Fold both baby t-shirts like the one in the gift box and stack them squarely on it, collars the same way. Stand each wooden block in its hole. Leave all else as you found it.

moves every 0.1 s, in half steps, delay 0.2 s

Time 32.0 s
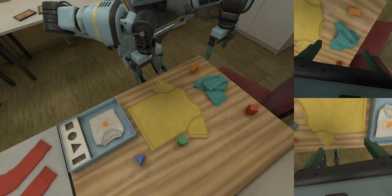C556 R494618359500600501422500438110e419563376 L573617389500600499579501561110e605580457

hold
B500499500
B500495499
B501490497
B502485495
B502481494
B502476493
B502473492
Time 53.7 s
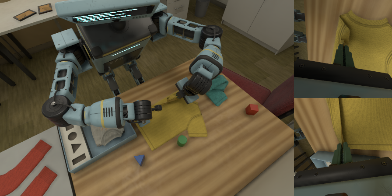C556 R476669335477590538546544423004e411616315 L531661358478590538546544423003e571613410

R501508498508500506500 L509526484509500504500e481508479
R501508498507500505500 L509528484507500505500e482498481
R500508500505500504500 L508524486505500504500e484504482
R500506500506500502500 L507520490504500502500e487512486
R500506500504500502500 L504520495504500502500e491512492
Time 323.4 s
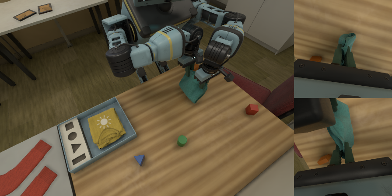C556 R546644380511599487413504452010e470592353 L559645360502600506413505451008e597604421

hold
hold
hold
hold
hold
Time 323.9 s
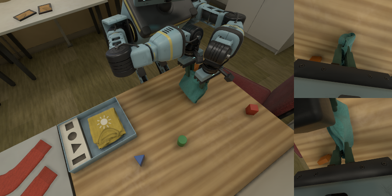C556 R546645380511599487413504452010e470592353 L559645360502600506413505451008e597604421

hold
R496494500500494500500 L498496504500492500500
R488490502500486500500 L499490508500486500500
R485488505501482498500 L499488513501482498500
R483486504503480499500 L497488516503480499500e508482508
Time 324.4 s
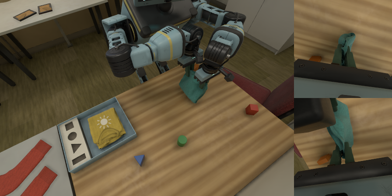C556 R546644380511599487413503450010e470592353 L559645360502600506414504449008e597604422

R483486504502476501500 L496486516502478501500e509470510
R482486506502474501500 L497484518502474501500e512476512
R481484505502474501500 L496486520502472501500
R481482503502472501500 L496486520502472501500
R481482503502470501500e477496499 L496484520502472501500
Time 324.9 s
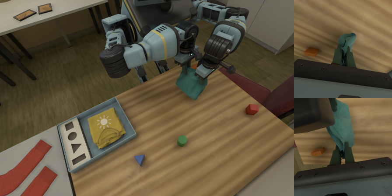C556 R541640381514599492427505432010e463592352 L558641365500600507428505431008e601599424

R480484502504470502500 L495484522504472500500
R480484502504470502500 L494484524504470500500
R481484503504470502500 L492486525504470502500
R484484502502470501500 L494486525504470502500
R484486502504470502500 L494486524504470500500
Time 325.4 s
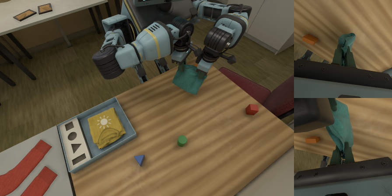C556 R536636382514599498446506416010e458593351 L557637370498600509447506416008e603598426

R485486500504472502500 L492488523504472500500e509484510
R485488500504472502500 L491490520504472500500e507484509
R487490501504472500500 L493490521504472500500
R489492500504472500500 L492492523504472500500
R490490498506472501500e489500500 L491490522506472501500
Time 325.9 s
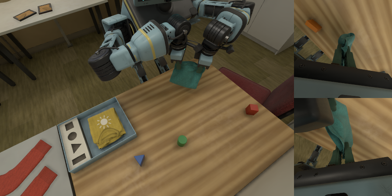C556 R531632382513599504471508405010e454594351 L554633377495599511471509405008e606595428

R489490500506472501500e492504499 L491492522508472501500
R489490500506472501500e494508498 L490492524508472501500
R489492500508470501500 L490492524508470501500
R490492498508470501500 L490490524508470501500
R492492499509470499500 L488490523509470499500
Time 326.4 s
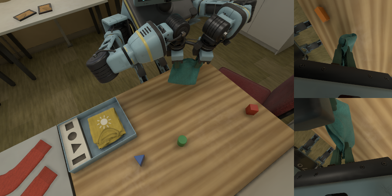C556 R528629382511599513496514401009e452596350 L552631383490598515497515401008e608593430

R494492499511470500500 L488492523509472499500
R494494499511472500500 L489492521509472499500
R494496499508474501500 L488492519511474500500
R496496500509476499500 L488492519511476500500
R496496500509476499500 L488492517509476499500
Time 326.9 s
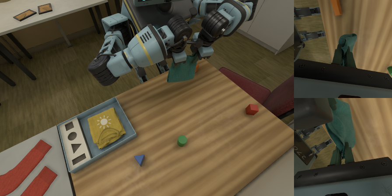C556 R526627382505597525524523406009e453600349 L549629389486597519524523406008e610592432

R496498498509478499500 L489494515509478499500
R498498499507482499500 L490494513509482499500
R498500499507484499500 L491496511507484499500e498488504
L495498507
R499500502
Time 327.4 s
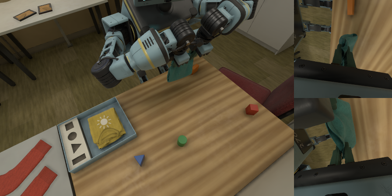C556 R525626382500594533542530414009e455603349 L546627394481595525543530415008e610591433

L500500500502498501500
hold
L500500500
hold
hold
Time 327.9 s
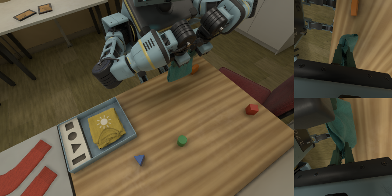C556 R525626382499594534546531417009e455603349 L545626394480595526547532418008e610589433

B500499500
B500496500
B500493500
B500490500
B500487500
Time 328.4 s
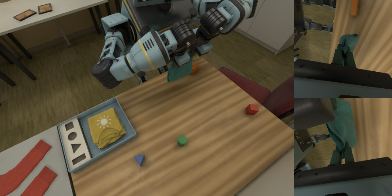C556 R524626381499594534545531417009e455603349 L544626394480595526547532418008e609589433

B500484500
B500482500
B500479500
B500477500
B500475500
